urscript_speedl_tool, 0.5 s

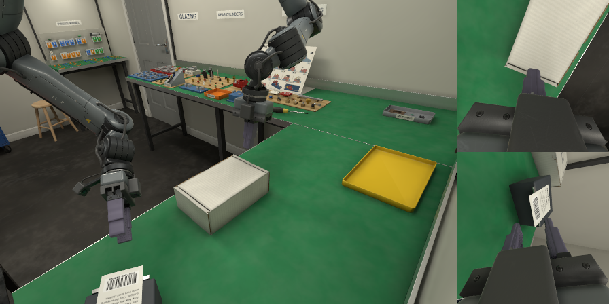R -246 388 354, 25 47 -85, 13 -88 -45, 40. L 37 332 613, -15 98 -14, -85 -5 53, 0. Base. Camera 498, -3 50 86, 100 6 0

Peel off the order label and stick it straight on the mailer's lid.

speedl(in_tool([0.001, -0.046, 0.036, -0.07, -0.01, 0.01]), a=5) # right
rq_move(147) # right
speedl(in_tool([0.000, 0.000, 0.000, 0.00, 0.00, 0.00]), a=5) # left
rq_move(255) # left
set_base([0.000, 0.000, 0.000])
